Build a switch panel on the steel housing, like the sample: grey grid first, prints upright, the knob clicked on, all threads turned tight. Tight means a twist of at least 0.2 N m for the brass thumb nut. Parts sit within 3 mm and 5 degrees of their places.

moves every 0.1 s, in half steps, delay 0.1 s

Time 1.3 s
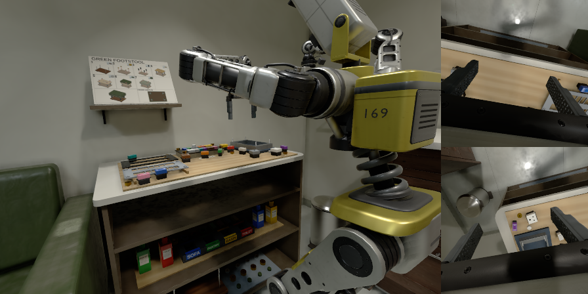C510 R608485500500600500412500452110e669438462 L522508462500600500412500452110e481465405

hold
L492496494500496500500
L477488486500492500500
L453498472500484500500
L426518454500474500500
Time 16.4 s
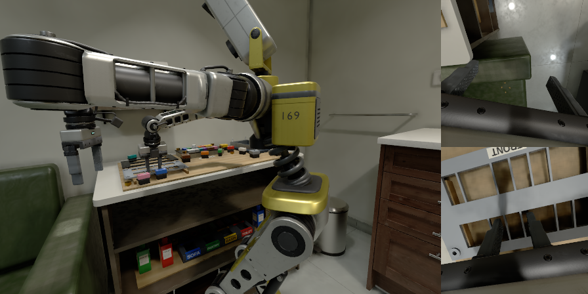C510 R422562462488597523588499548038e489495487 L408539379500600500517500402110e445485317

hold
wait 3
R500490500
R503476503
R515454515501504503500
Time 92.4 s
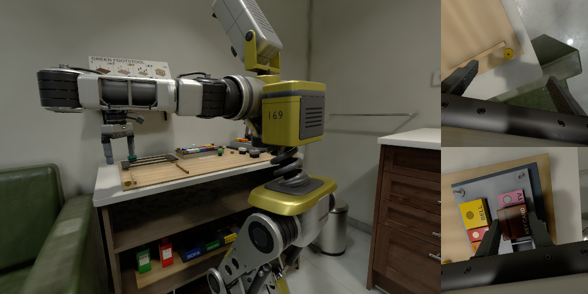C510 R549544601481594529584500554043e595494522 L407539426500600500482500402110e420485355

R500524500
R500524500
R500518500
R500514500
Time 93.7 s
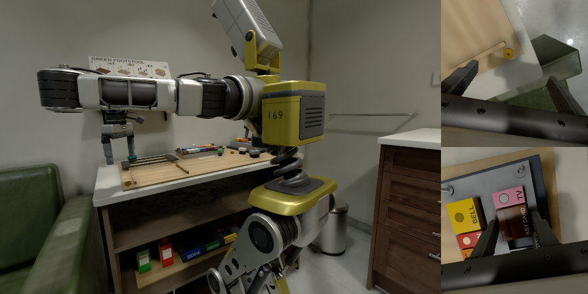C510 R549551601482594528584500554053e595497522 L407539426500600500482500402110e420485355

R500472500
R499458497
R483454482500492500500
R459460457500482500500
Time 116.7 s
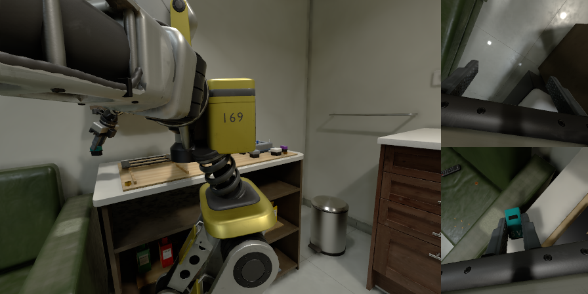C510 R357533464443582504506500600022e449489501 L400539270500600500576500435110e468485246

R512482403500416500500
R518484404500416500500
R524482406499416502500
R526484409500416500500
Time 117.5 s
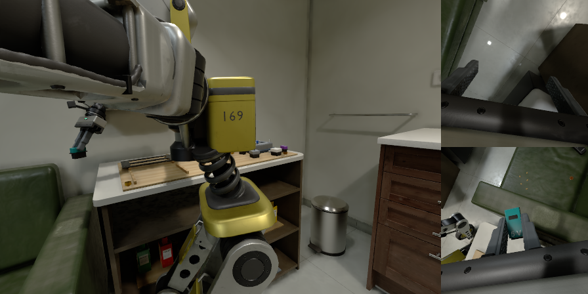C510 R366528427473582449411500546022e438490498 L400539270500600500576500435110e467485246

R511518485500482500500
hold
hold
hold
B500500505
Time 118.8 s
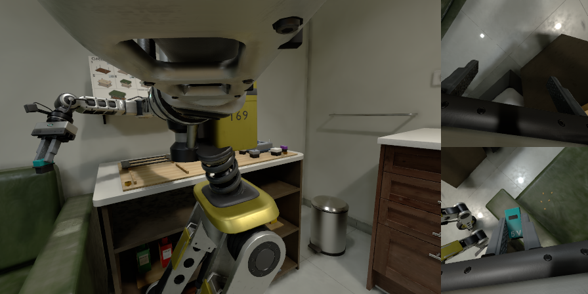C510 R361531394495582443400500508022e410492483 L426539254500600500588500453110e496485245

R501500503 L497500501 B495500500
B488500498
B480500499
R502498501 B472500500
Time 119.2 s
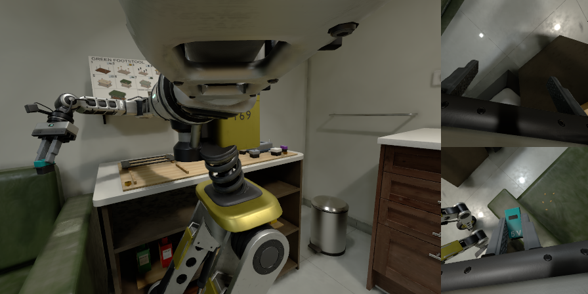C510 R363531395496582443400500507022e411492483 L428539254500600500589500454110e500485246

B465500500
B459500500
B454500500
B448500500
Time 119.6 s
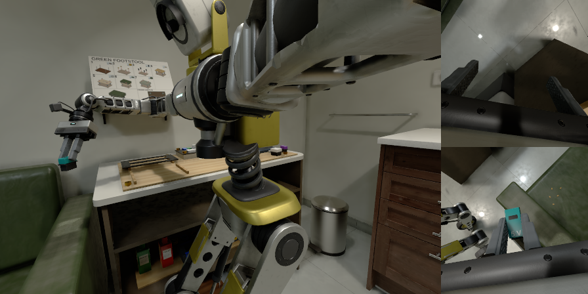C510 R379531401496582443400500508022e424492488 L444539261500600500589500454110e513485251

B443500500
B439500500
B435500500
B432500500
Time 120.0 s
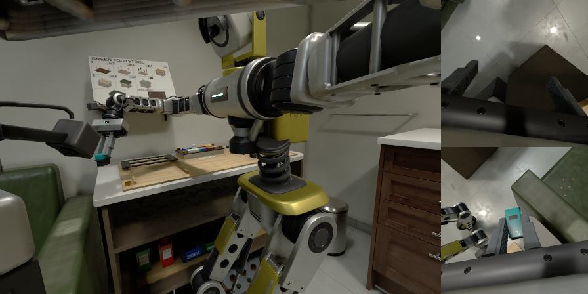C510 R402531411495582443400500508022e446492497 L468539270500600500589500454110e536485260

B430500500
B429500500
B428500500
B428500500
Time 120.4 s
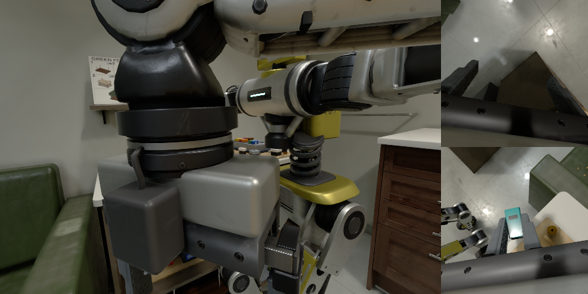C510 R431531422495582443400500508022e475492508 L496539281500600500589500454110e564485271

B429500500
B430500500
B433500499
B436500499
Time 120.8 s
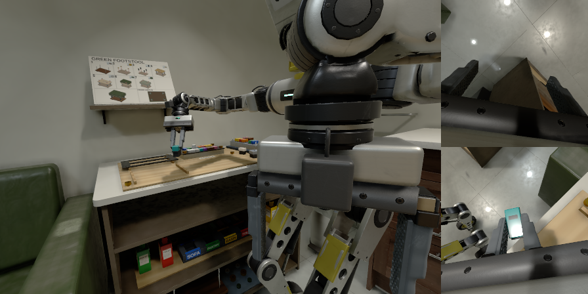C510 R459531434495582443400500508022e503492520 L525539293500600500589500454110e593485283

B440500500
B444500500
B449500500
B455500500
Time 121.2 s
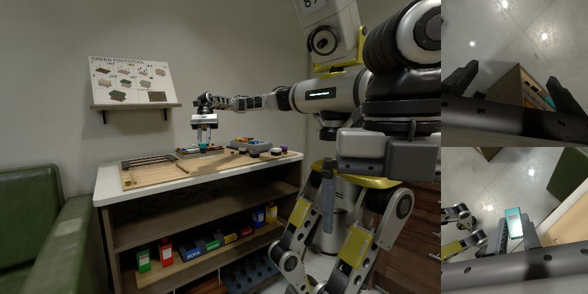C510 R483531443495582443400500508022e528492530 L548539303500600500589500454110e617485293

B461500500
B468500500
B474500500
B481500500
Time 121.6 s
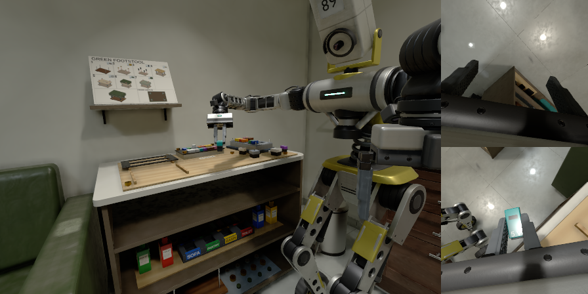C510 R498531449495582442400500508022e544492537 L563539309500600500589500454110e634485299

B489500500
B496500499
B500500494
B501500485
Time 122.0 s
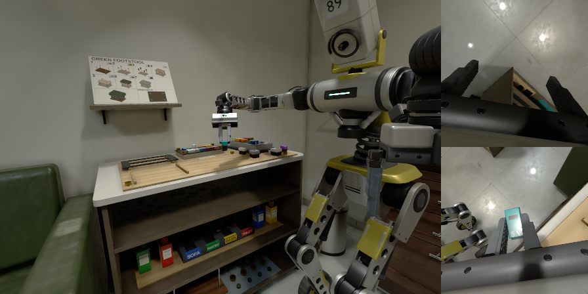C510 R502531451495582443400500508022e550492539 L567539310500600500589500453110e639485302

B500500474
R499500502 L497500501 B499500464
B499500455
R501500503 B500500446
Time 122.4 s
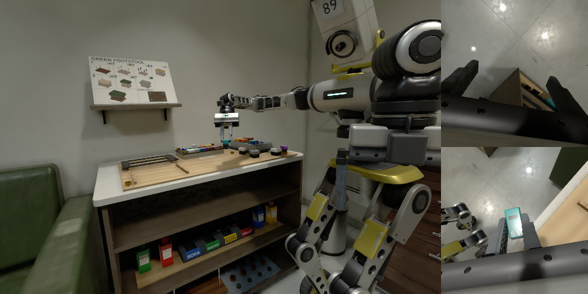C510 R504531462490582443401500517022e557492544 L556539316500600500584500446110e629485301

L499500502 B500500439
B500500432
B500500427
R499500502500502500500 B500500424
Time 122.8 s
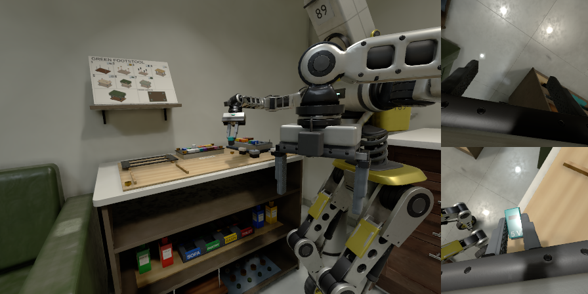C510 R512531485480582446406500535022e579492555 L535539332500600500572500431110e605485303

B500500422
B500500420
B500500420
B500500422
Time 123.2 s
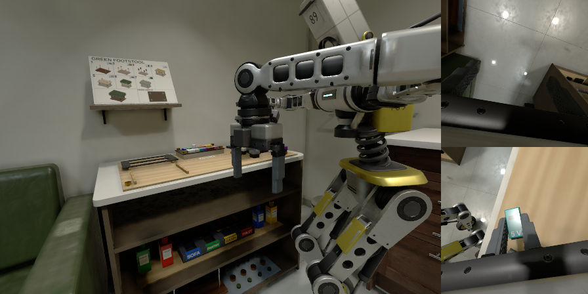C510 R526531508468582452416500555022e609492562 L516539353500600500556500417110e575485311

B500500425
R501500498 B500500429
B500500435
B500500442
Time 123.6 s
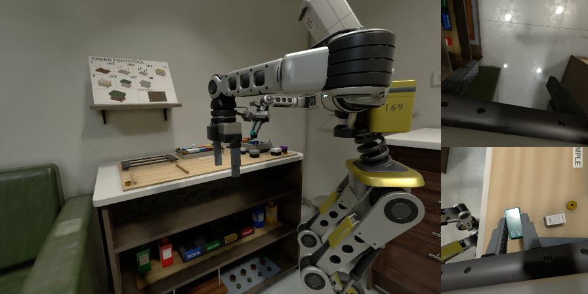C510 R548531531457582461433500574022e639492563 L500539383500600500534500406110e549485326

B500500450
B500500458
R498500499 B500500468
L501500498 B500500478
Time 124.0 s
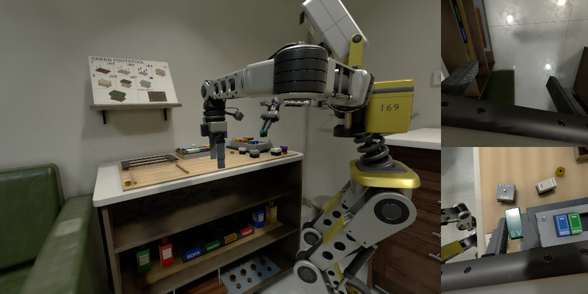C510 R563531541452582468444500583022e660492559 L494539402500600500520500402110e534485340

B500500489
R498500499500498500500 L499500497
hold
hold
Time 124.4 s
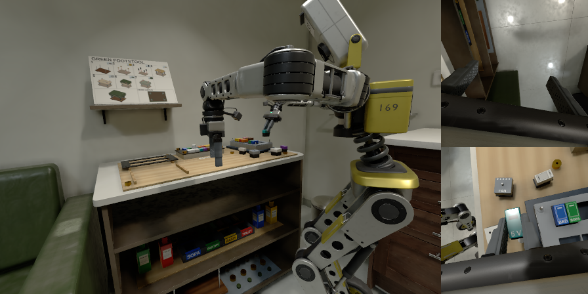C510 R566531542451582469446500584022e665492558 L493539405500600500517500401110e530485343

hold
R498488510
R496480526
R489482558
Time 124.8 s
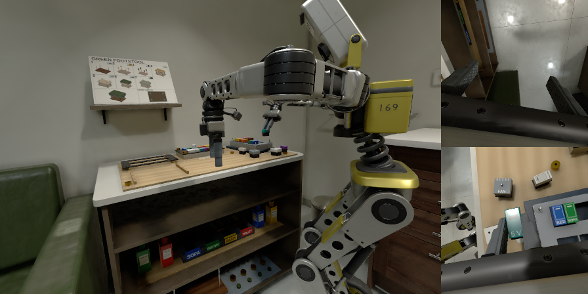C510 R565530543451582469446500584022e664492558 L493539405500600500517500401110e530485343

R483490588
R478502606
R478512612
R480520613501502498500
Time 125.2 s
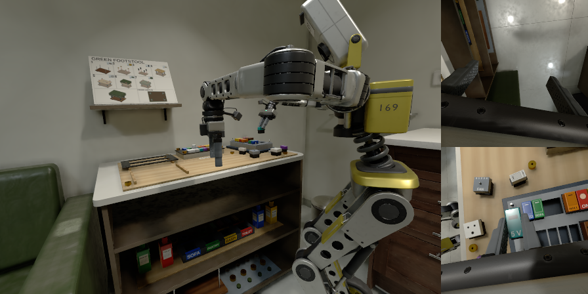C510 R562529563452582468445500584022e658493559 L493539405500600500517500401110e530485343

R479524608
R483530588
R487536564
R494532536
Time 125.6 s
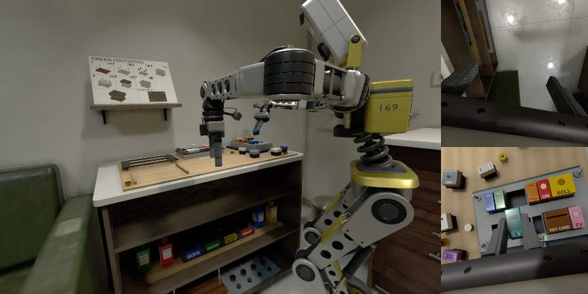C510 R558534584452582468446501584022e645495561 L493539405500600500517500401110e530485343

R498522514
R501510503
hold
hold
